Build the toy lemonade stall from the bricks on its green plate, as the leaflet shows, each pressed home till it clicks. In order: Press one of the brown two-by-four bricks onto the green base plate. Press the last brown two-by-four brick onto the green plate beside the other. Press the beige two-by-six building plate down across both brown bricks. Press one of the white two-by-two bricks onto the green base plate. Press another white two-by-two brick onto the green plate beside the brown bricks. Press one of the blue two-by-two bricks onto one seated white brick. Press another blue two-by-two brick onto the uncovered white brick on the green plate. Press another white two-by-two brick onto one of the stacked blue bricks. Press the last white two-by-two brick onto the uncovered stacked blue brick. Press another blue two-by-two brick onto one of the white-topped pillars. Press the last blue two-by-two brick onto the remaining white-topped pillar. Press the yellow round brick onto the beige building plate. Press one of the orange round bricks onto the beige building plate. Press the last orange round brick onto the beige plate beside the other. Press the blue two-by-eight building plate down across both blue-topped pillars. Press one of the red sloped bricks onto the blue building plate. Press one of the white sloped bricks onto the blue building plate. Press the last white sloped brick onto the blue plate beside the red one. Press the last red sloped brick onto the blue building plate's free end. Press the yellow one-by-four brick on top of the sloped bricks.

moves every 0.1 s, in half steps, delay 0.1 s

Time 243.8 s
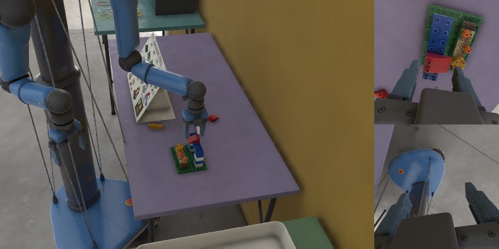C540 R412736487500600500438500421094e356696541 L520768556501600500405501470065e452705598

L510492539500460500500
L512498551500450500500
L513500559500442500500
L513506561501438502500
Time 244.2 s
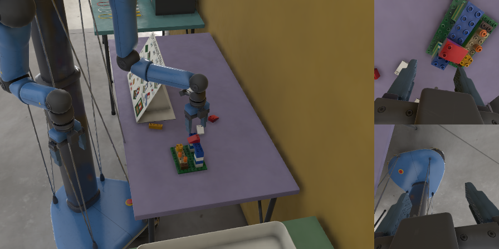C540 R412736487500600500438500421094e356696541 L523767567501600500423501437065e449705599

L514514563501436502500
L516526562502436499500
L516538562502438499500
L513552561502438499500
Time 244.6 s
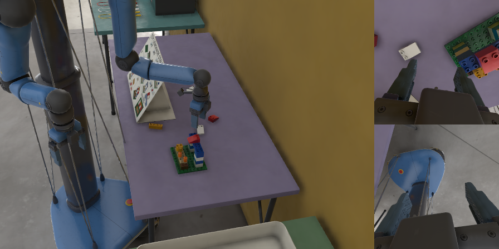C540 R411736487500600500438500421094e356696541 L527773581500600500462500407065e449705599

L513560559502440499500
L512556551500450500500
L510548543499458498500
L508536531501468497500
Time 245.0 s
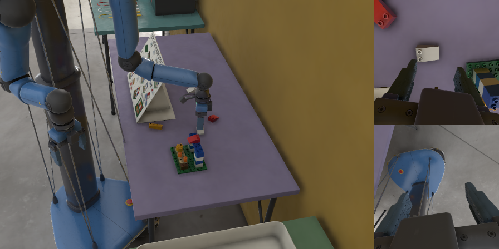C540 R412736487500600500438500421094e356696541 L529785593500600500502500400065e452705598

L504524520502480499500
L501510510502490499500
hold
hold
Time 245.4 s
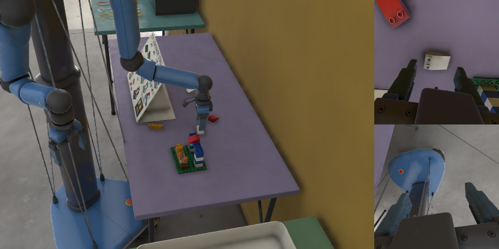C540 R412736487500600500438500421094e356696541 L530788596500600501512501401065e453705598

L502514499500502500500
L502528499500504500500
L502534499
L500534500
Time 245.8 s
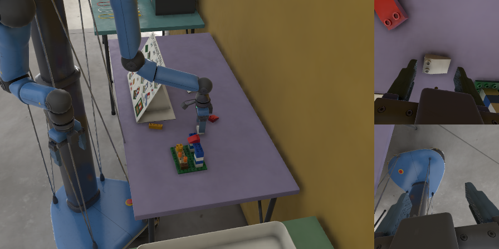C540 R412736487500600500438500421094e356696541 L530795596500600501510501401065e456705598

L500528500
L500518500
hold
hold
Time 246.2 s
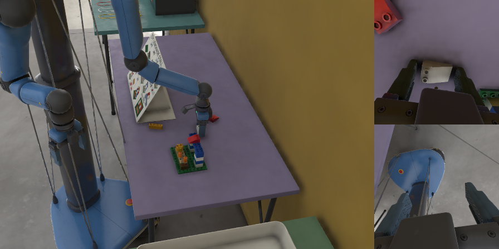C540 R412736487500600500438500421094e356696541 L530798596500600501510501401065e458705598

L498500501500500500460
L498500501500500500460
L500500500500500500460
hold
L500500500500500500460
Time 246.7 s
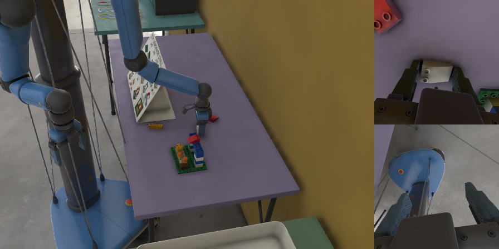C540 R412736487500600500438500421094e356696541 L530798596501600501510501401047e457705598

L500500500500500500490
L500500500500500500490
L500500500500500500490
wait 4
L500480500
L499458498500502500500
L498444488500510500500
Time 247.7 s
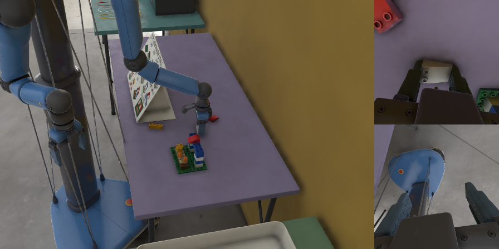C540 R412736487500600500438500421094e356696541 L530795596501600501510501401047e455705598

L496436476501520502500
L493432458501534502500
L492432442498548501500
L491434434498556501500
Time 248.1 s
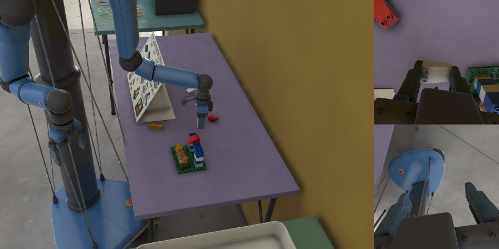C540 R411736487500600500438500421094e356696541 L529781588501600501490501401047e450705598

L490436432500558500500
L490448430500558500500
L489464428499558503500
L488482426499560503500
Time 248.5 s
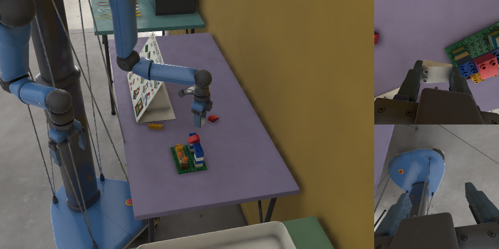C540 R412736487500600500438500421094e356696541 L527768573501600501448501414047e451705598

L490494425498562501500
L491500427498560501500
L490500432500558500500
L491500440500550500500
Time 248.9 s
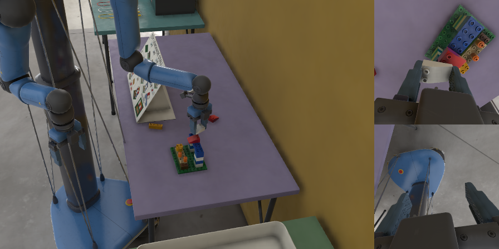C540 R412736487500600500438500421094e356696541 L524767557501600500415501447047e455705596

L490502451498540501500
L495504464498530501500
L497504478500520500500
L498502488500510500500
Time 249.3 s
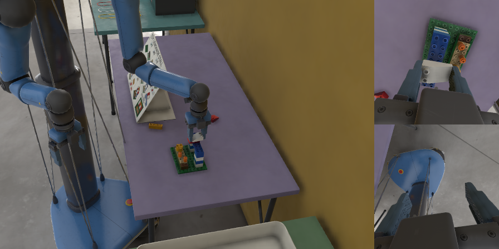C540 R412736487500600500438500421094e356696541 L523767547501600500404501473047e458705593

hold
hold
hold
L499506503
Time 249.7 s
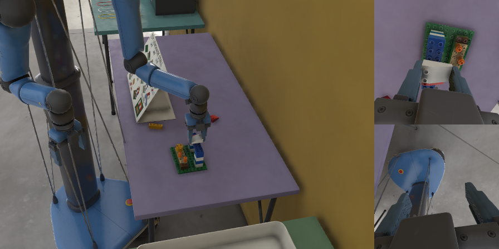C540 R412736487500600500438500421094e356696541 L523768546501600500403501476047e458705593

L499514503
L498522501
L500524500
L501520502
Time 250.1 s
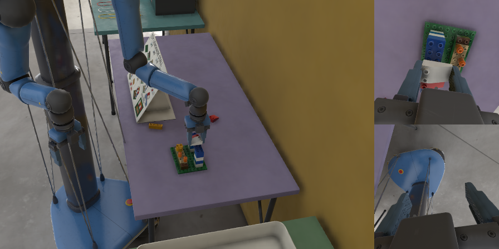C540 R412736487500600500438500421094e356696541 L522772546500600500403501476047e458705593

L499514504
L499510503
L498506501
L500504500
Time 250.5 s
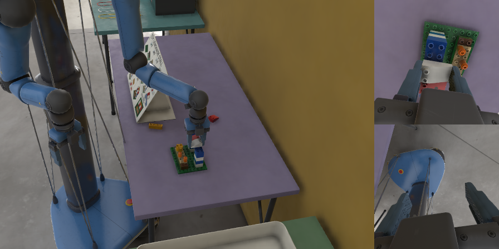C540 R412736487500600500438500421094e356696541 L522775547501600500403501476047e458705593

L500506500
L500508500
L500510500
L500514500
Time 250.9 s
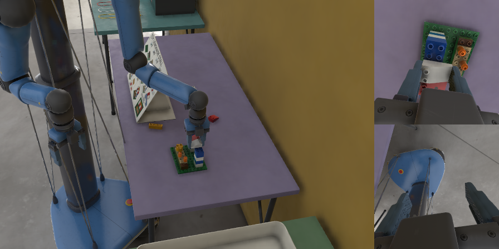C540 R411736487500600500438500421094e356696541 L522775547501600500403501476047e458705593

L500516500
L500516500
L500518500
hold
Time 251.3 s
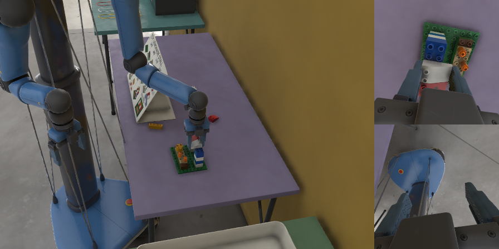C540 R411736488500600500438500421094e356696541 L522776547501600500403501476047e458705593

hold
L500512500
L500506500
hold
hold
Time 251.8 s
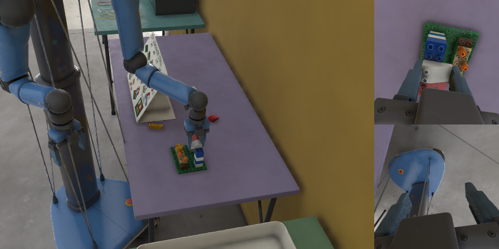C540 R411736487500600500438500421094e356696541 L522776547501600500403501476047e458705593

hold
L500506500500500500511
hold
hold
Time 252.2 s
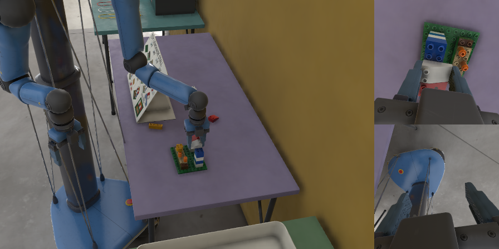C540 R411736487500600500438500421094e356696541 L522776547501600500403501476047e458705593

L500504500
hold
hold
hold
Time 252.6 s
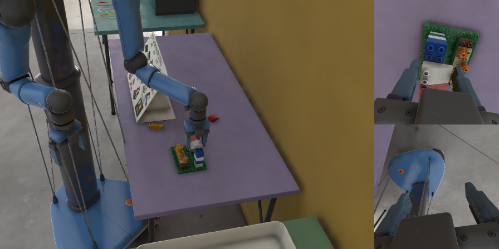C540 R412736487500600500438500421094e356696541 L522776547501600500403501476058e458705593

L499478503
L501458504500498500507
L508458512
L517468526
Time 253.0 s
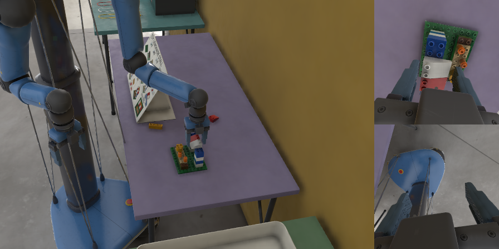C540 R412736487500600500438500421094e356696541 L523770547501600500403501475058e457705594

L528482548501498502500
L538494565
L549500579500496500500
L552502588
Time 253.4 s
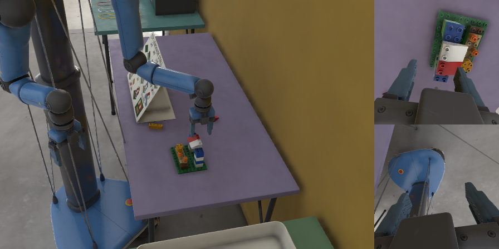C540 R411736487500600500438500421094e356696541 L530767559500600500404500474065e458705595

L551508593502496499500
L549514593502496499500
L545516593502496499500
L544516595501496497500
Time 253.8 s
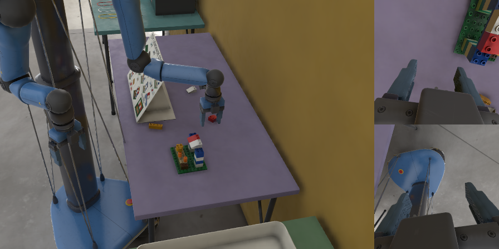C540 R412736487500600500438500421094e356696541 L541769580500600500404500471065e463705596

L542516596501496497500
L538518597500496500500
L534518598500496500500
L530516600502496499500
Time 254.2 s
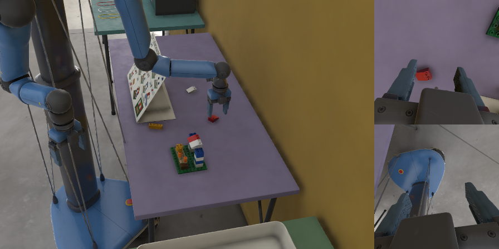C540 R412736487500600500438500421094e356696541 L550773602500600499405500468065e471703599

L523516602
L517518604502498499500
L509518604502496499500
L501516605502496499500
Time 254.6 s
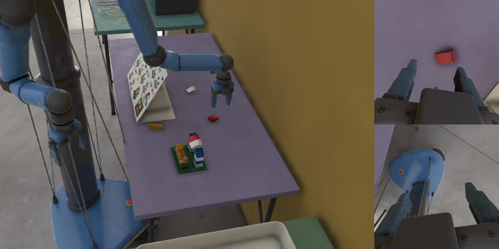C540 R412736487500600500438500421094e356696541 L554777624500600499406500465065e479701606

L491516602502496499500
L482516600
L469518598502496499500
L457516594
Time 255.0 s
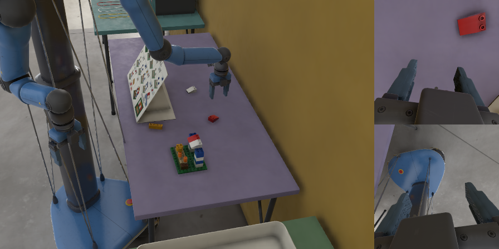C540 R412736487500600500438500421094e356696541 L551781647501600500407500463065e482698615

L444516586500496500500
L436516580
L426516570502496499500
L422516559
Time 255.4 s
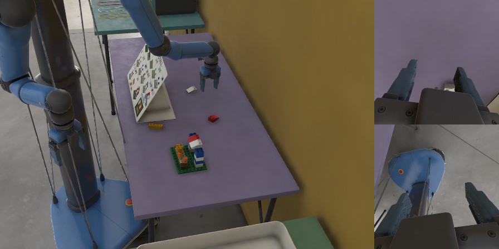C540 R412736487500600500438500421094e356696541 L538785666501600499408501461065e478699620

L426514545503498501500
L435512534501496502500
L452510520
L468506511
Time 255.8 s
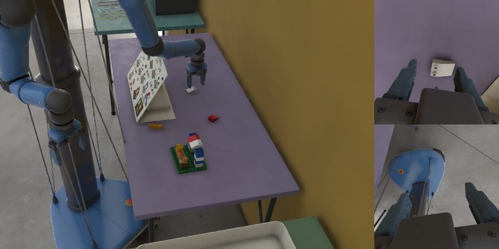C540 R411736487500600500438500421094e356696541 L523788676501600499409500458065e472700621

L483502506
hold
hold
hold
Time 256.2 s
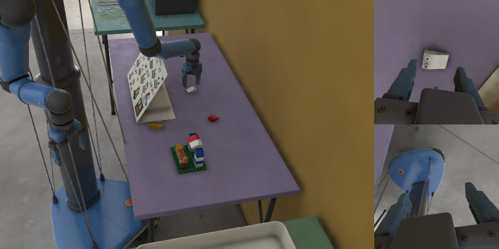C540 R412736487500600500438500421094e356696541 L520788677500600500409500458065e471700621

L504514499
L506528500
L504534501
L502534499
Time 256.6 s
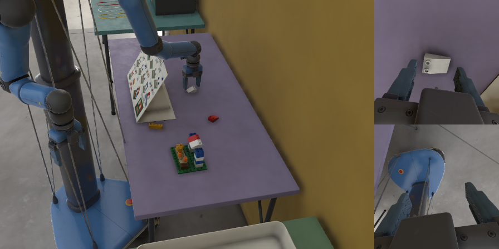C540 R412736487500600500438500421094e356696541 L520794677500600500409500458065e473699623

L502526499
L500516500
L500508500
L500502500
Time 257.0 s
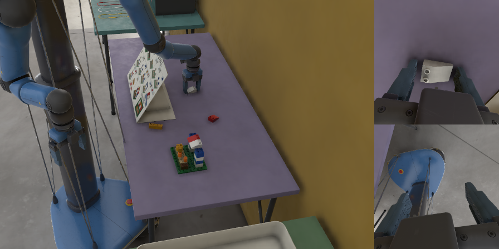C540 R412736487500600500438500421094e356696541 L521798677500600500409500458065e475698625

hold
L500500500500498500460
L500500500500498500460
L500498500500500500460
L500498500500500500460
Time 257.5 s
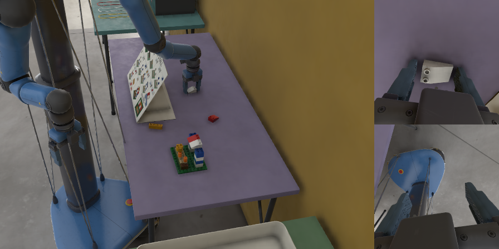C540 R412736487500600500438500421094e356696541 L521798677500600500410500457053e475698625

L500500500500500500460
L499500498500500500490
L500500500500500500490
L500500500500500500490
hold
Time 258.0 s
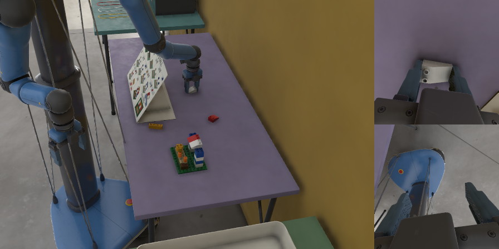C540 R412736487500600500438500421094e356696541 L521798677500600500410500457047e475698625

hold
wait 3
L500478500
L504456499
L515452493500502500500
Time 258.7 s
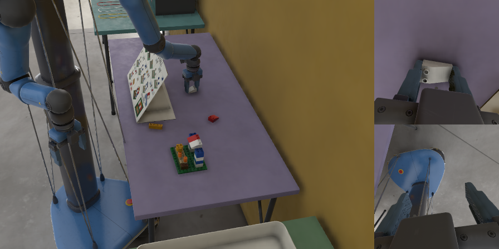C540 R412736487500600500438500421094e356696541 L521793677500600500410500457047e473699623

L529460484500504500500
L550470471500506500500
L570480458500508500500
L579484445500510500500
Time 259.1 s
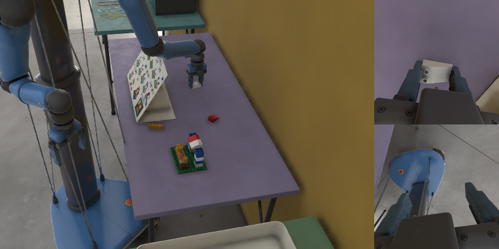C540 R411736487500600500438500421094e356696541 L529787672500600500408500461047e476699620

L580482434499510498500
L572480424499508498500
L561482417498508501500
L551482410498508501500
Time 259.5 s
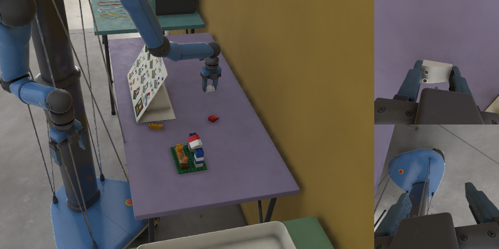C540 R412736487500600500438500421094e356696541 L548782654500600500405500468047e482698616

L540480403499508498500
L528482398499508498500
L517484398498508501500
L506482397498508501500
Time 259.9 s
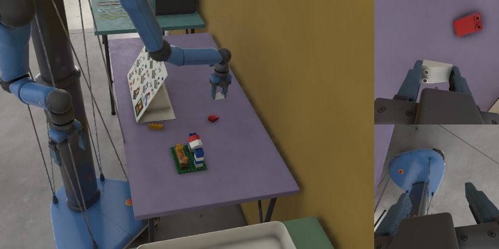C540 R412736487500600500438500421094e356696541 L555778631500600500403501474047e480700607

L496482396500510500500
L487484395500510500500
L481484397497508499500
L475482399498508501500
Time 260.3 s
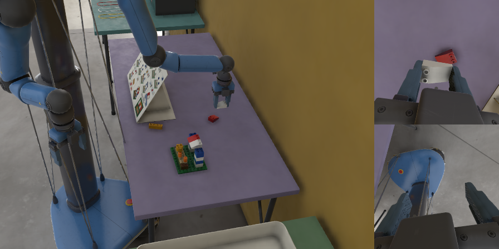C540 R412736487500600500438500421094e356696541 L552774608501600501402501481047e473703600

L470482400498508501500
L465482400498508501500
L461484401498510501500
L460484404498510501500
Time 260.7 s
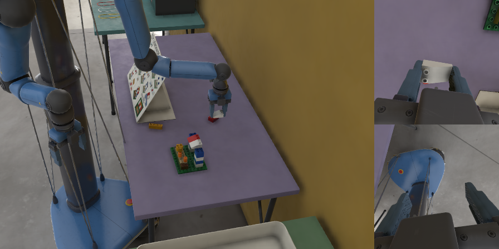C540 R412736487500600500438500421094e356696541 L546771588501600500401501486047e465704596

L456484405498508501500
L453484406498508501500
L451486407498510501500
L451490407500510500500
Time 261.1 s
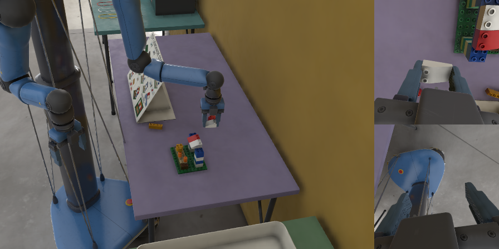C540 R412736487500600500438500421094e356696541 L536767567501600500400501493047e460705595

L448494405500510500500
L447498408498510501500
L445498409499510503500
L446496410499512503500
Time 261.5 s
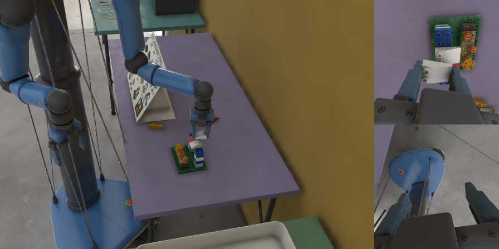C540 R412736487500600500438500421094e356696541 L524766546501600500400501501047e459705592

L446496412498512501500
L452498423498508501500
L461498437498506501500
L472498454498506501500
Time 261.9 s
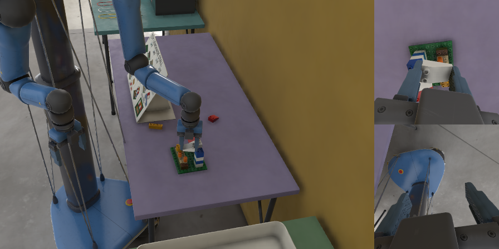C540 R412736487500600500438500421094e356696541 L511765526501600500400501509047e460704588

L481498468
L491498484500502500500
L496500495
hold
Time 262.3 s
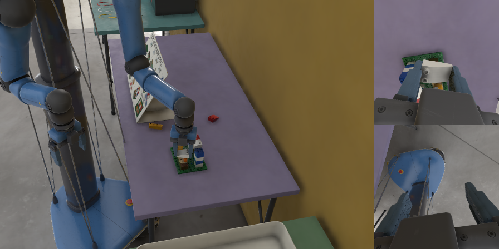C540 R412736487500600500438500421094e356696541 L509765522501600500401501511047e460704586

hold
B500500501
B500500509
B500500524
L501500502 B500500540
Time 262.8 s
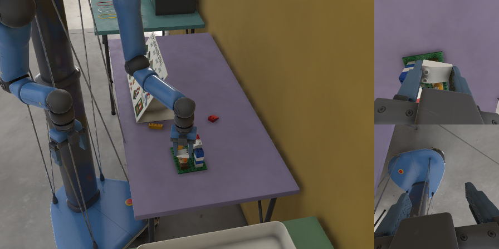C540 R413736487500600500440500420094e357696540 L510765524501600500400501509047e460704588

B500500553
B500500561
B500500564
B500500563
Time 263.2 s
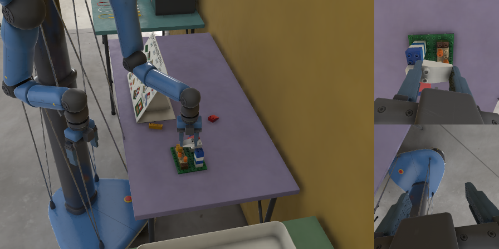C540 R427736491500600500454500411094e363696532 L516765543501600500400501492047e455704598

B500500557
B500500546
B500500532
B500500515
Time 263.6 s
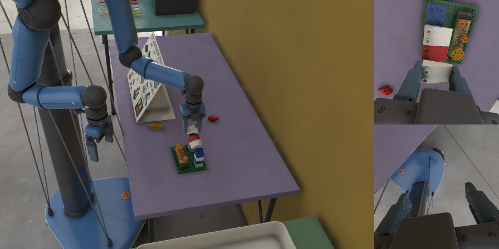C540 R440736496500600500470500405094e368696526 L518765563501600500403501476047e450704605

hold
hold
L500506500
L500512500
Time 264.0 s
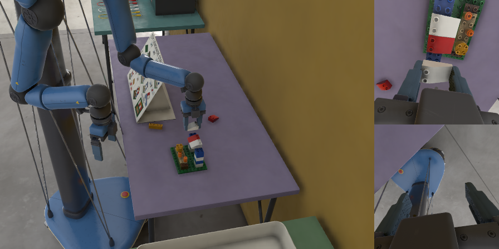C540 R440736496500600500470500404094e369696526 L518766563501600500403501475047e450704606

L502510502
L502506502
L500504500
hold
